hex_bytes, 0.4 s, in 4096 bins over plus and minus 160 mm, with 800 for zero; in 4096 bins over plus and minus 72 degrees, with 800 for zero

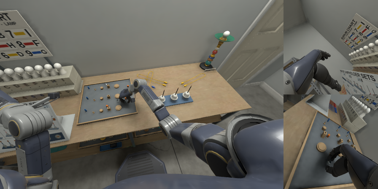R -124 675 426, 0 100 -1, -99 0 16, 22, tips 15 28 124, 23 65 125, 7 66 125, -10 40 66, -22 39 59. L -520 319 194, -76 62 19, 54 76 -36, 96, tips 15 12 123, 21 -106 124, 4 -106 125, -13 -107 122, -28 -104 102. Base. Head -11 54. Camera 711, 0 81 59, 100 0 0

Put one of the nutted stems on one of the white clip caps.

800800800800800800DD080283C7FA7FF7D980D8007CC80D800800800800800800800800800800800800000800800800800800800800800800800800800800800800800800800800800
